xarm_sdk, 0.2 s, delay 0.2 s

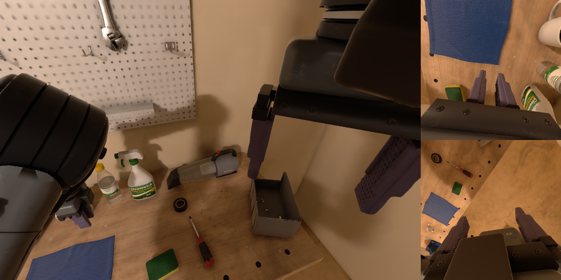R 392 -8 1443, 0 0 -100, 0 -100 0, 94. L 359 508 1059, -4 -1 -100, 77 64 -4, 22. Base. Camera 241 35 1577, 75 32 -58, 39 -92 0
right.set_servo_cartesian([391.9, -8.1, 1442.5, -179.9, 0.0, 0.0])
right.set_gripper_position(850)
left.set_servo_cartesian([359.3, 508.2, 1059.1, -177.9, -1.2, 129.4])
left.set_gripper_position(197)
base.move(0.0, 0.0, 0.0)

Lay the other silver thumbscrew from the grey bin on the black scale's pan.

right.set_servo_cartesian([392.1, -8.7, 1442.4, -180.0, 0.0, -0.1])
left.set_servo_cartesian([359.4, 507.3, 1058.6, -177.9, -1.2, 129.4])
base.move(64.2, -92.9, -6.7)
